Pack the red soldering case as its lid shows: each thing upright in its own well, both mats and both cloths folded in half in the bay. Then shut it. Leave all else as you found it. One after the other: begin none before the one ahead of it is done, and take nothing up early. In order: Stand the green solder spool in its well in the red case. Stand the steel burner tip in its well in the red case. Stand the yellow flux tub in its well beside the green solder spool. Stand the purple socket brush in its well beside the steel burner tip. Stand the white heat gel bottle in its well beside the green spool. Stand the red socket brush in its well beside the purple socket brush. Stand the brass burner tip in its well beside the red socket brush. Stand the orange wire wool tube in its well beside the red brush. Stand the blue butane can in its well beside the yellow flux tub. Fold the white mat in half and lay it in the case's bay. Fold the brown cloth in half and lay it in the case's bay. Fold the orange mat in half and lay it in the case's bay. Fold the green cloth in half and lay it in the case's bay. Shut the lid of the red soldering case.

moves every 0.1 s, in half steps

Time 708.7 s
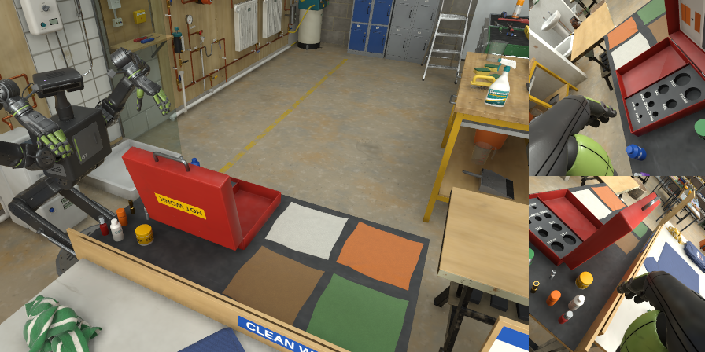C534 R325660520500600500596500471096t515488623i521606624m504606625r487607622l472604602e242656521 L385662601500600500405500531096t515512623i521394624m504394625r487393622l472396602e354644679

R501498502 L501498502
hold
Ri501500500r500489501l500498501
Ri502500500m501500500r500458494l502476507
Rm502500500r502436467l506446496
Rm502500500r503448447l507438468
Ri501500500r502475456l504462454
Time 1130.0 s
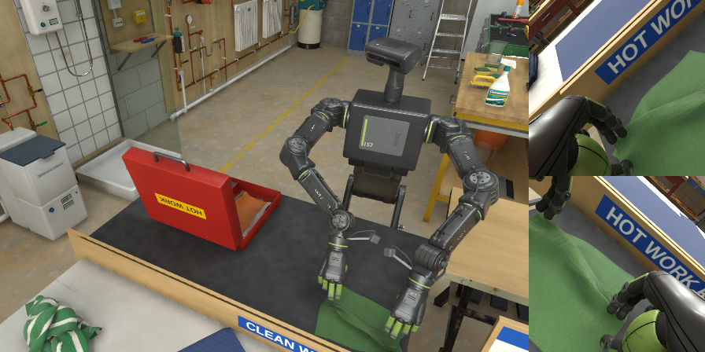C534 R557740442503600498466499406025t515527624i524567626m507568625r490540566l478539560e526666529 L591737410496600502559501581026t515474624i524433626m506432625r490460566l479461559e662665477

R516498514e507494494 L516498521499500498500
R514500513 L513498517
R508498508 L509498512
hold
hold
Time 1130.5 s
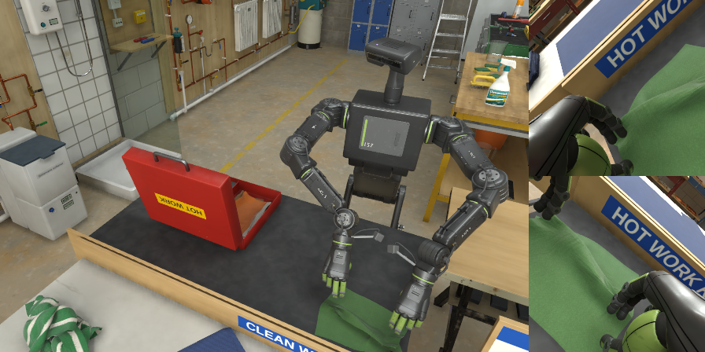C534 R560740444503600498466500406025t515527624i524567626m507568625r490540566l478539560e526665529 L594737413497600502558500581026t515474624i524433626m506432625r490460566l479461559e667663477

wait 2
R499498504
L499496502
hold
L499498502
hold
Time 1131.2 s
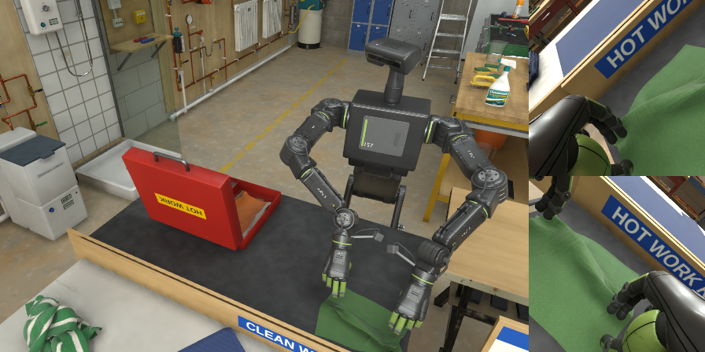C534 R560740444503600498466500406025t515527624i524567626m507568625r490540566l478539560e526665529 L594737413497600502559500581026t515474624i524433626m506432625r490460566l479461559e666664477

hold
R501498502 L501498504
R501506504500498500500 L503502510500502500500
R501512504500496500500 L507508517500506500500
R499516504500494500500 L510514520500506500500
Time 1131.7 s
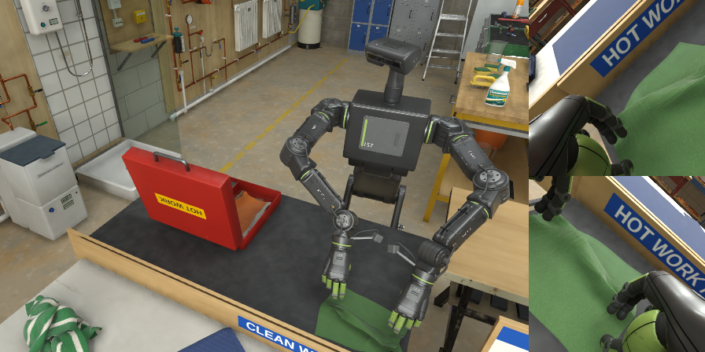C534 R560742444504600499468500405025t515527624i524567626m507568625r490540566l478539560e526666529 L595739415497600502561500579026t515474624i524433626m506432625r490460566l479461559e668664477

R500518506500494500500 L512516522501506502500e515504500
R500518506499494498500 L510520520501506502500e508506500
R500516506499494498500 L507522517500504500500
R499512504 L506522513
R499510504500498500500 L504520507500502500500
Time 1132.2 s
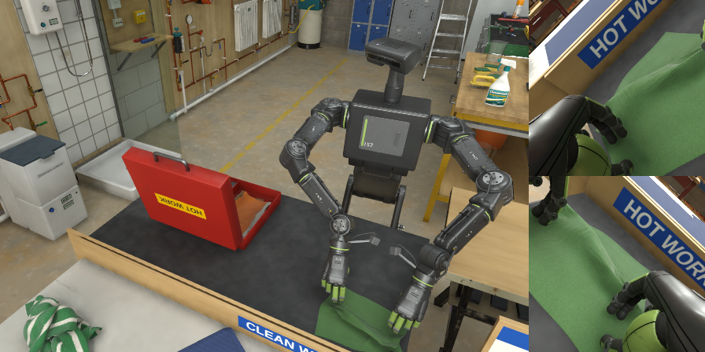C534 R560747445504600499472500404025t515527624i524567626m507568625r490540566l478539560e526669530 L597745419497600503564500577026t515474624i524433626m506432625r490460566l479461559e671665477

L502516506
L500512506
R500500506t499499500 L502504508
R501500510 L503500512
R502500514 L505500517
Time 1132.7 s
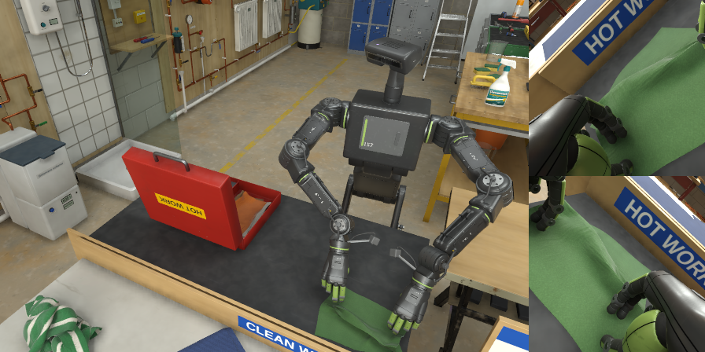C534 R560747446504600499473500404026t515527624i524567626m507569625r490540566l478539560e525669530 L597748420496600503564500577026t515474624i524433626m506431625r490460566l479461559e671667477

R505500517m499498500 L506500523
R506500521 L507500527m501502500
R506500523m499497500 L508500531
R504502524500500500500 L508500531
R504502524m500497500 L508500531m500503500
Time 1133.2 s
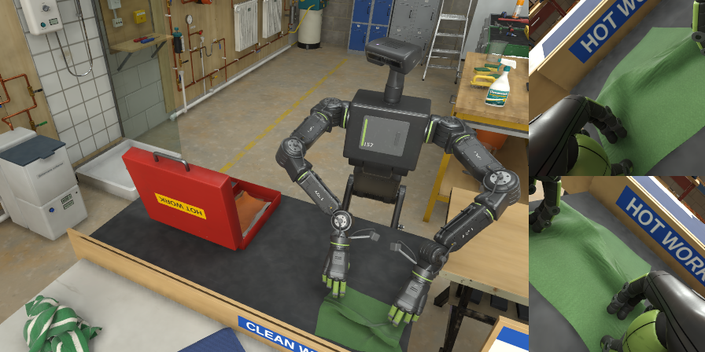C534 R561747450504600498473499404027t515526624i524567626m506569626r490540566l478539560e523669532 L599748426496600502564500577026t515474624i524433626m507432626r490460566l479461559e676665477

R505502526m500497500 L511500532e513490501
R505502526 L509500533m499503499e515492502
R505502526m501496499e493496504 L508500531e518500504
R505502526 L508500531e518502504
R507502525m500496499 L508500531e513498503
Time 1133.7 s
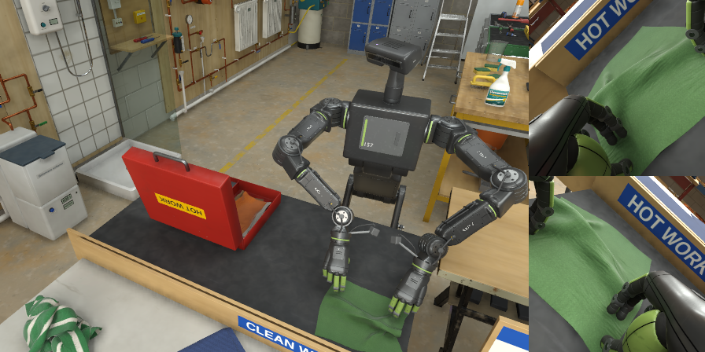C534 R562747456504600498473499404026t515526624i524567626m507567625r490540566l478539560e520667533 L602748435496600503564500577024t515473624i524433626m506434625r490460566l479461559e682664478

R507502525m500497499 L510500530m500499500
R504500524 L510500530
R504500524 L508500531t501502501i499501499
R504500524 L508500531i499502499
R504500524t500498501 L508500531
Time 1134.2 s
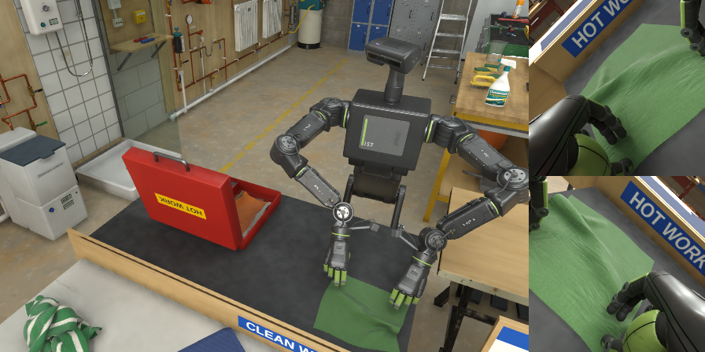C534 R563747461504600498473499404024t515528624i524567626m507566625r490540566l478539560e517667535 L605748441496600503564500577024t515472624i523433625m506433625r490460566l479461559e687664479

R504500524m499500500 L508500531
R506500523 L508500531t501504501
R505500519 L507500527500498500500
R503500518t500496500 L506500523t501505501
R502500516m500501500 L505502517
